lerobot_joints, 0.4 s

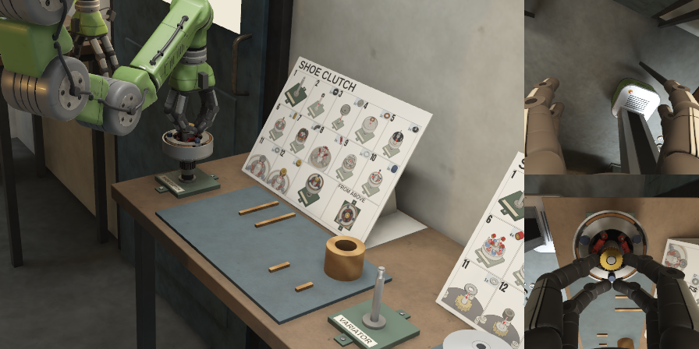R joints -29 11 39 68 107 162 134, 500 27 147, 2 -1 -100, 100 3 1, 27, tips 18 -22 146, 18 21 147, -18 8 142, -18 -8 142. L joints 34 -10 74 50 64 -152 140, 442 438 168, 0 0 -100, 34 -94 0, 126, tips 18 74 147, 18 -74 147, -18 -74 147, -18 74 147. Torso joints 796. Base. Camera -272 -1279 762, 54 73 -43, 82 -57 5
{"right_j1.pos": -28.5, "right_j2.pos": 11.1, "right_j3.pos": 38.9, "right_j4.pos": 68.3, "right_j5.pos": 106.6, "right_j6.pos": 162.1, "right_j7.pos": 134.0, "right_grip.pos": 21, "right_thumb_x.pos": 18.4, "right_thumb_y.pos": -21.8, "right_thumb_z.pos": 146.1, "right_index_x.pos": 18.4, "right_index_y.pos": 21.1, "right_index_z.pos": 146.6, "right_middle_x.pos": -18.4, "right_middle_y.pos": 8.4, "right_middle_z.pos": 141.8, "right_ring_x.pos": -18.4, "right_ring_y.pos": -8.0, "right_ring_z.pos": 141.9, "left_j1.pos": 33.6, "left_j2.pos": -9.5, "left_j3.pos": 74.0, "left_j4.pos": 50.1, "left_j5.pos": 63.7, "left_j6.pos": -152.5, "left_j7.pos": 140.0, "left_grip.pos": 100, "left_thumb_x.pos": 18.4, "left_thumb_y.pos": 74.0, "left_thumb_z.pos": 146.6, "left_index_x.pos": 18.4, "left_index_y.pos": -74.1, "left_index_z.pos": 146.5, "left_middle_x.pos": -18.4, "left_middle_y.pos": -74.1, "left_middle_z.pos": 146.5, "left_ring_x.pos": -18.4, "left_ring_y.pos": 74.1, "left_ring_z.pos": 146.5, "t1.pos": 796.0, "forward.pos": 0.0, "left.pos": 0.0, "turn_left.pos": 0.0}

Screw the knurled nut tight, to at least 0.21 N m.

{"right_j1.pos": -28.0, "right_j2.pos": 11.7, "right_j3.pos": 44.0, "right_j4.pos": 59.5, "right_j5.pos": 116.8, "right_j6.pos": 151.8, "right_j7.pos": 91.4, "right_grip.pos": 26, "right_thumb_x.pos": 18.4, "right_thumb_y.pos": -24.2, "right_thumb_z.pos": 146.1, "right_index_x.pos": 18.4, "right_index_y.pos": 24.7, "right_index_z.pos": 146.5, "right_middle_x.pos": -18.4, "right_middle_y.pos": 19.7, "right_middle_z.pos": 144.3, "right_ring_x.pos": -18.4, "right_ring_y.pos": -20.0, "right_ring_z.pos": 144.4, "left_j1.pos": 33.6, "left_j2.pos": -9.6, "left_j3.pos": 74.1, "left_j4.pos": 50.1, "left_j5.pos": 63.7, "left_j6.pos": -152.5, "left_j7.pos": 140.0, "left_grip.pos": 100, "left_thumb_x.pos": 18.4, "left_thumb_y.pos": 74.0, "left_thumb_z.pos": 146.6, "left_index_x.pos": 18.4, "left_index_y.pos": -74.1, "left_index_z.pos": 146.5, "left_middle_x.pos": -18.4, "left_middle_y.pos": -74.1, "left_middle_z.pos": 146.5, "left_ring_x.pos": -18.4, "left_ring_y.pos": 74.1, "left_ring_z.pos": 146.5, "t1.pos": 796.1, "forward.pos": 0.1, "left.pos": 0.0, "turn_left.pos": 0.0}
